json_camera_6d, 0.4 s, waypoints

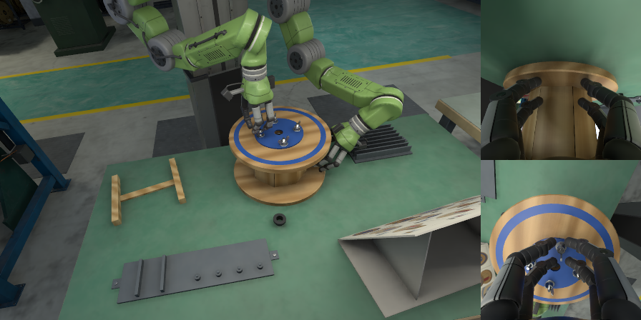R 50 -100 766, 10 72 68, -41 -60 69, 12, tips 19 -14 147, 18 13 146, -18 14 147, -18 -14 147. L 246 -7 874, -62 58 52, 4 69 -72, 60, tips 18 38 147, 18 -38 147, -18 -38 147, -18 38 147. Base. Camera 660, -9 -72 -68
{"right": {"position": [0.050, -0.100, 0.766], "rotation": [-0.907, 0.347, -0.239, -0.411, -0.598, 0.689], "gripper": 0.012, "thumb": [0.019, -0.014, 0.147], "index": [0.018, 0.013, 0.146], "middle": [-0.018, 0.014, 0.147], "ring": [-0.018, -0.014, 0.147]}, "left": {"position": [0.246, -0.007, 0.874], "rotation": [0.780, 0.432, 0.453, 0.037, 0.690, -0.722], "gripper": 0.060, "thumb": [0.018, 0.038, 0.147], "index": [0.018, -0.038, 0.147], "middle": [-0.018, -0.038, 0.147], "ring": [-0.018, 0.038, 0.147]}, "base": [0.000, 0.000, 0.000]}

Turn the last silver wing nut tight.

{"right": {"position": [0.050, -0.104, 0.761], "rotation": [-0.907, 0.346, -0.240, -0.411, -0.599, 0.687], "gripper": 0.012, "thumb": [0.019, -0.014, 0.146], "index": [0.018, 0.014, 0.147], "middle": [-0.018, 0.014, 0.147], "ring": [-0.018, -0.014, 0.147]}, "left": {"position": [0.245, -0.004, 0.880], "rotation": [0.779, 0.433, 0.454, 0.037, 0.691, -0.722], "gripper": 0.059, "thumb": [0.019, 0.038, 0.147], "index": [0.018, -0.037, 0.147], "middle": [-0.018, -0.038, 0.147], "ring": [-0.018, 0.038, 0.147]}, "base": [0.000, 0.000, 0.000]}
